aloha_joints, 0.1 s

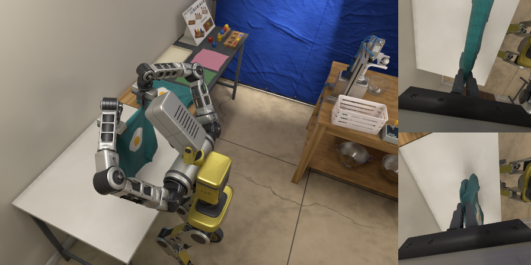R joints 143 31 -96 91 -51 107 -26, 360 -121 427, 14 0 -99, -99 0 -14, 7. L joints 151 30 -107 91 -45 102 -32, 361 124 428, 14 0 -99, -99 1 -14, 8. Torso joints 357. Base. Camera -292 752 1385, 26 -63 -73, -91 -42 4
[2.632, 0.523, -1.863, 1.580, -0.783, 1.772, -0.558, 0.07, 2.497, 0.540, -1.669, 1.583, -0.883, 1.863, -0.454, 0.06, 0.357, 0.000, 0.000, 0.000]

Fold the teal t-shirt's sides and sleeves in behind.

[2.633, 0.523, -1.863, 1.580, -0.783, 1.772, -0.557, 0.06, 2.497, 0.541, -1.668, 1.584, -0.883, 1.863, -0.454, 0.06, 0.357, -0.005, 0.000, -0.037]
